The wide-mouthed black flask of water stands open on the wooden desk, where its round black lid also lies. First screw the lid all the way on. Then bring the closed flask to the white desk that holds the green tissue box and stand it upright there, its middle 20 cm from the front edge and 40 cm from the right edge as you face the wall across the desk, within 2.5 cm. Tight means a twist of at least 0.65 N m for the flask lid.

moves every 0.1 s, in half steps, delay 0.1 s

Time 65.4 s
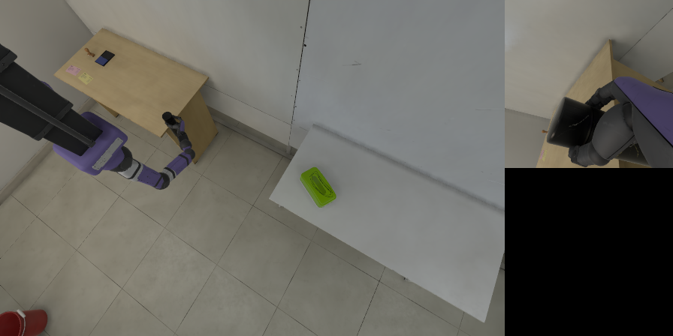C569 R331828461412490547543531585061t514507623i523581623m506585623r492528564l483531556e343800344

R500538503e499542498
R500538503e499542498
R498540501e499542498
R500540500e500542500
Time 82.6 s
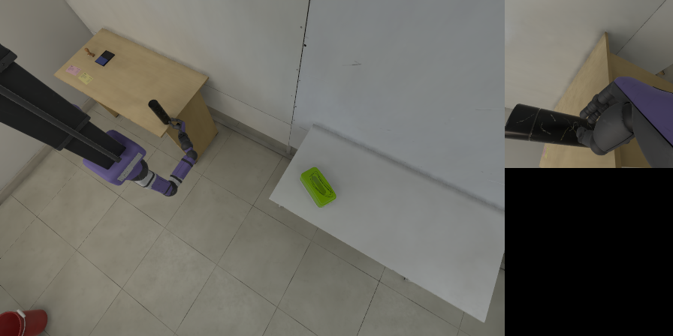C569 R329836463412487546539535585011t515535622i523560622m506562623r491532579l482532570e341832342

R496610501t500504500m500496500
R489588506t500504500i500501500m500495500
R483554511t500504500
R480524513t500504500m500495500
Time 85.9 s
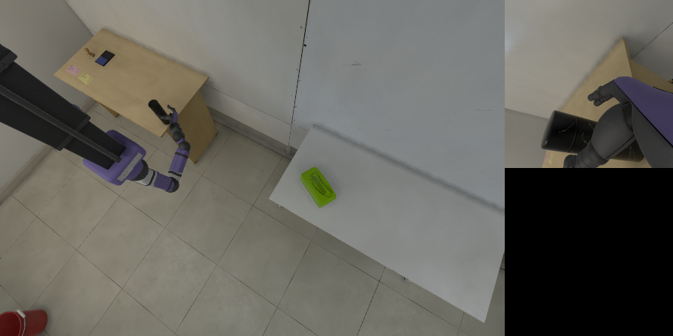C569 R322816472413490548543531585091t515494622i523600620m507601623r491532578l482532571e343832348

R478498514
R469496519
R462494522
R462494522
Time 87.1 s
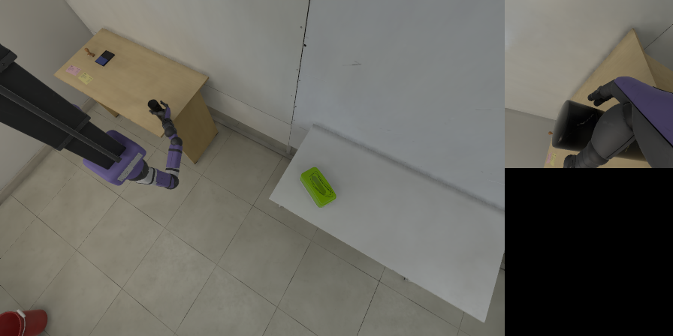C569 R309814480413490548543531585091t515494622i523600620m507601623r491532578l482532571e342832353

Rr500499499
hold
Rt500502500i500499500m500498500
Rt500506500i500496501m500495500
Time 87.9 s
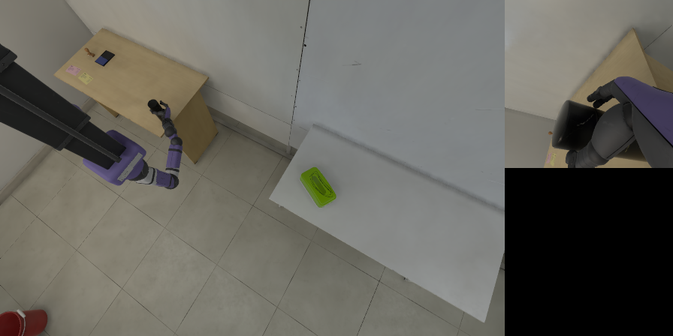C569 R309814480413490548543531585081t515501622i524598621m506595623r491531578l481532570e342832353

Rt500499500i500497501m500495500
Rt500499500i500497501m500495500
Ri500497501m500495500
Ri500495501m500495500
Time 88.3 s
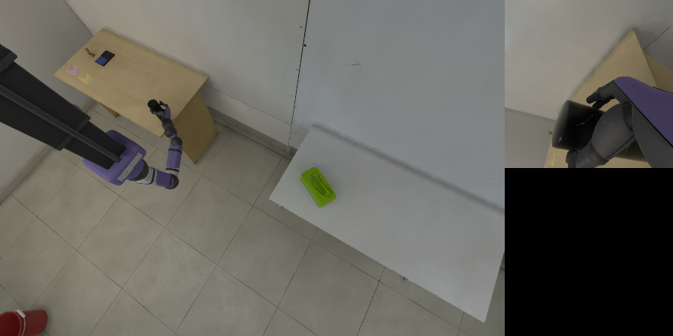C569 R309814480413490548543531585076t515501622i524594622m506589623r491531578l481532570e342832353

Ri500495501m500495500
Ri500495500m500499500
Ri500496500m500501500
Ri500496500m500501500
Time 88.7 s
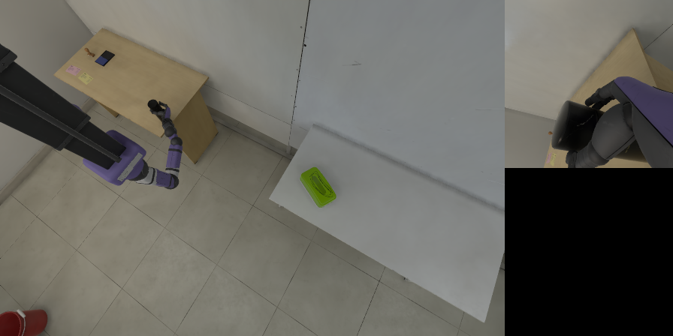C569 R309814480413490548543531585071t515500622i524587623m506586623r491531578l481532570e342832353

Ri500494500
Ri500494500
Ri500494500
Ri500494500
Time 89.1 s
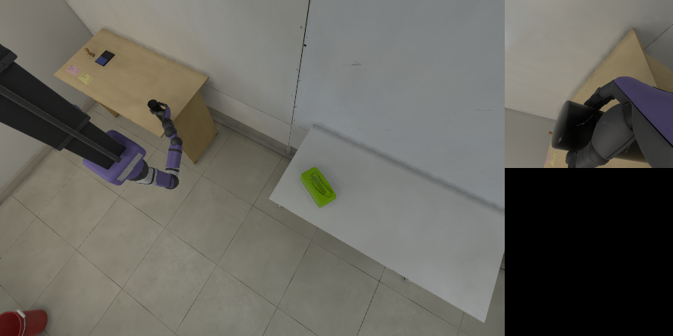C569 R309814480413490548543531585069t515500622i524581623m506587623r491531578l481532570e342832353

Rt500502500i500499500m500499500
Rt501519500i499492500m500491499r500500498l501500498
Rt502534497i499485498m499483497r500499496l502499496
Rt503542493i498479497m499480496r500499496
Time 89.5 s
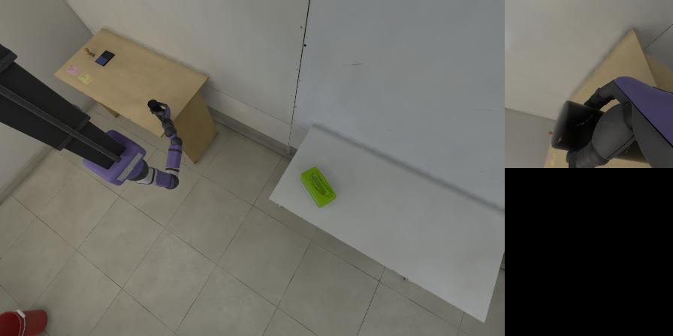C569 R309814480413490548543531585065t515503622i524580623m507585623r491531577l482532569e342832353

Rt503539493i498478497m499480496r500499496l502499496
Rt504542490i498475495m499476494r500499496l502499496
Rr500499496
Rr500499496l501499496
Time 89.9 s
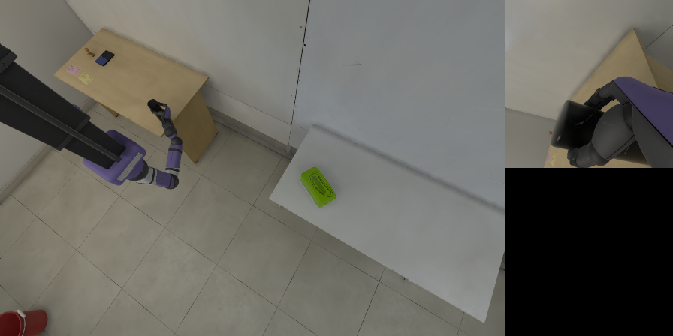C569 R309814480413490548543531585062t515505623i524579623m506584623r492530573l483531564e342832353

Rr500499496l501500496
hold
Rr500499496l500500498
hold
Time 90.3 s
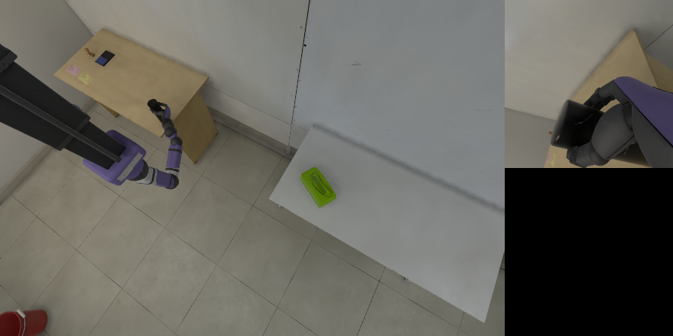C569 R309814480413490548543531585061t516505623i524579623m506584623r492529569l484530559e342832353

Rt502541489i497474495r500500496l500501498
hold
hold
Rm500477495r500500497
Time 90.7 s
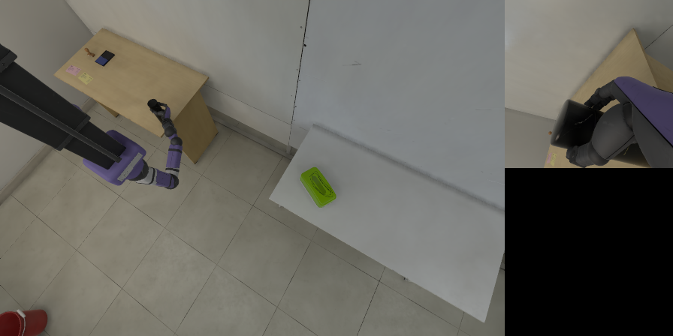C569 R309814480413490548543531585061t516505623i524579623m506584623r492528566l483531557e342832353

hold
hold
R500496500
R500492500t500541489r500501498
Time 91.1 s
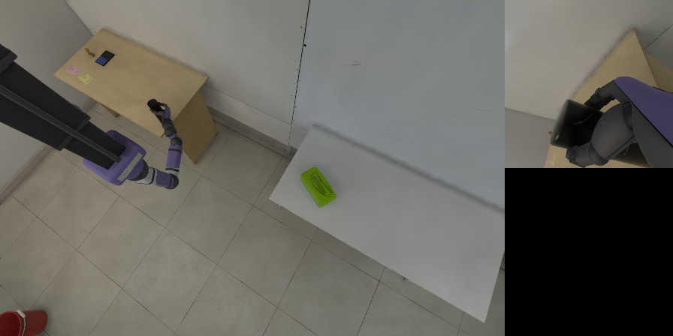C569 R309814480413490548543531585061t517505623i524579623m507584623r492528565l483531556e342832353

R500486500
R501478502501500502500
R500476503
R500478503t509539490
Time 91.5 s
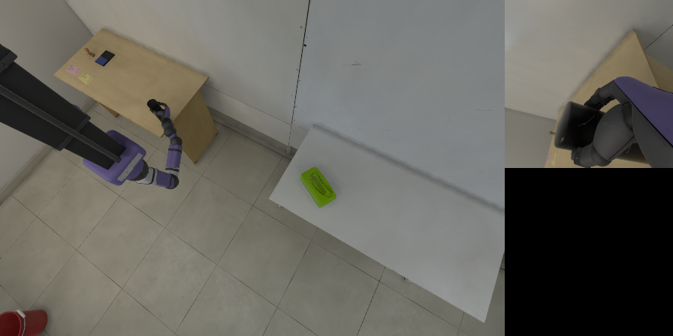C569 R309812479413490548543531585060t509507623i523579623m507584623r492529564l483531556e342832353

R498480501
R498484501
Rt510539490
hold
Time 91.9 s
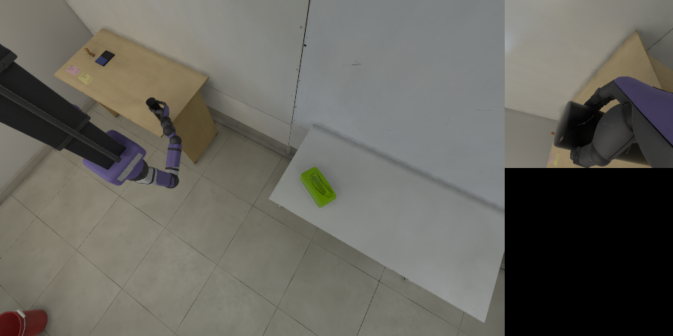C569 R309809480413490548543531585060t511507623i523579623m507584623r492529564l483531556e342831354

hold
hold
hold
R512496493
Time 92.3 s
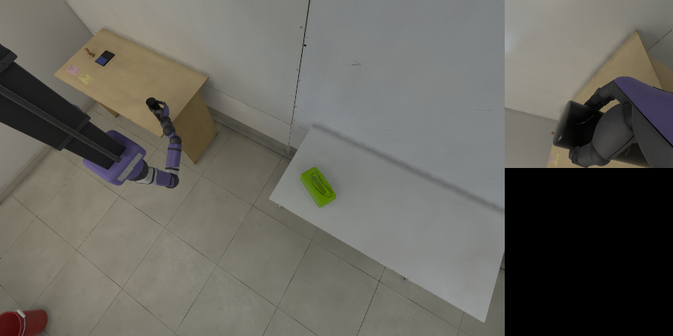C569 R309809480413490548543531585060t513506623i523579623m507584623r492529564l483531556e342831354

R526496482t509540489
R550496463498498501500
R568496447498496501500
R577496442500496500500
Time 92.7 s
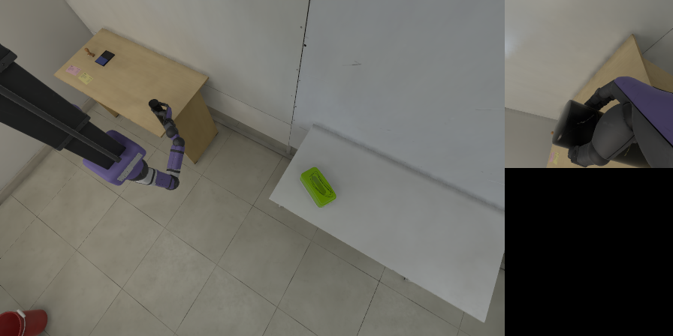C569 R316809474413490547542532585060t515507623i523579623m507583623r492529564l483531556e343832352

R569496446500496500500
R550498461500496500500
R530500477
R514514492
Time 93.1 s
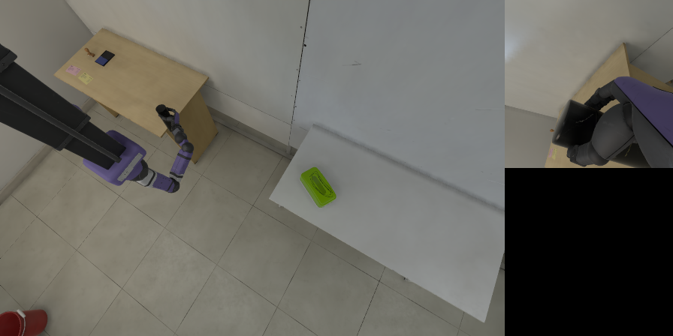C569 R329809463411490545541531586060t516507623i523579623m507583623r492529564l483531556e344832347

R503534498
R500566500498498501500t505539489i498473495
R499590498498496501500
R500600500
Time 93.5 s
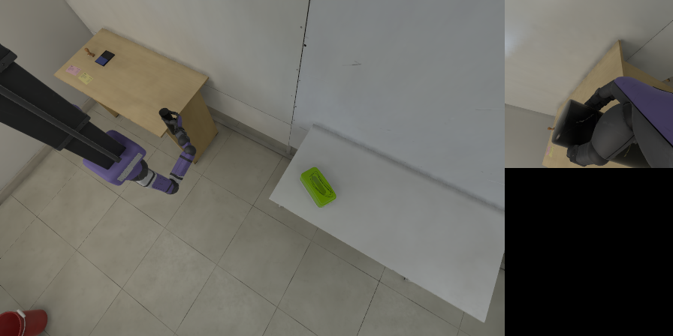C569 R330819462411490544539532586060t516507623i523580623m507583623r492529564l483531556e343832345

R498602501500498500500
R496602501500498500500
R494600502500498500500
R491586505
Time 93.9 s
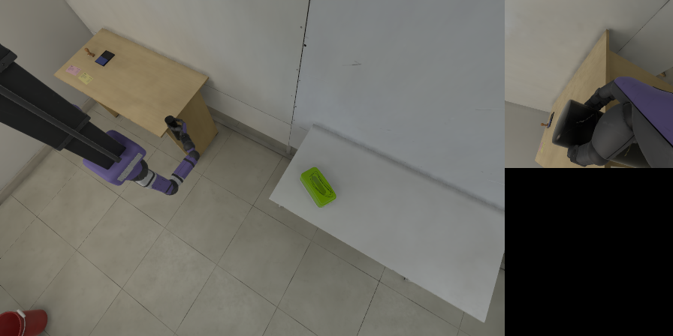C569 R329841462410489542537531587060t516507623i523580623m507584623r492529564l483531556e342832344

R486568508498498501500
R486544508
R491526507
R495512504499500498500
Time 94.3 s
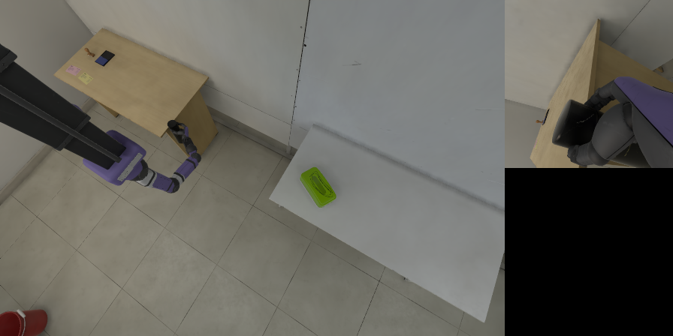C569 R327854463410489541536531588060t515507623i523580623m507584623r492529564l483531556e344832347

hold
hold
hold
hold
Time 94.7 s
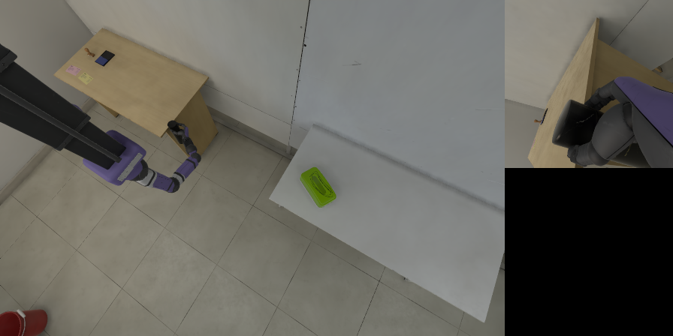C569 R326856464409490541537531588060t515507623i523580623m507584623r492529564l483531556e344832347

hold
hold
Rt505539489
hold
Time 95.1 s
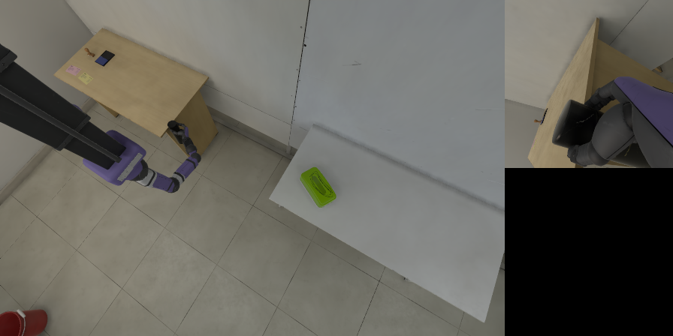C569 R326855464409490541537532588060t515507623i523580623m507584623r492529564l483531556e344832347

hold
hold
hold
R494496505
